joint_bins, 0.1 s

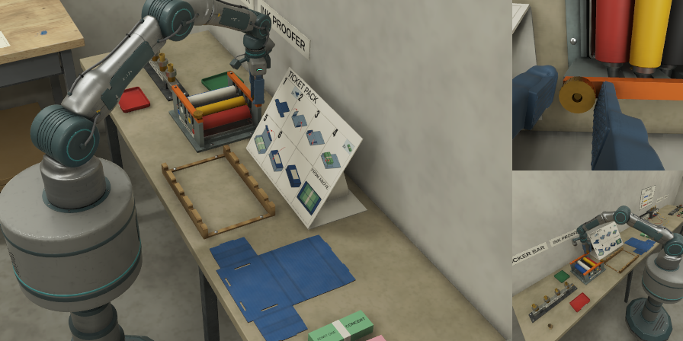R joints -24 58 61 0 61 39, 688 285 129, 0 -1 -100, 27 96 0, 37. Torso joints 274. Base. Camera -155 -1455 1324, 34 71 -61, 90 -44 -1

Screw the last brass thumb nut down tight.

128 126 132 128 126 88 105 128 128 128 128
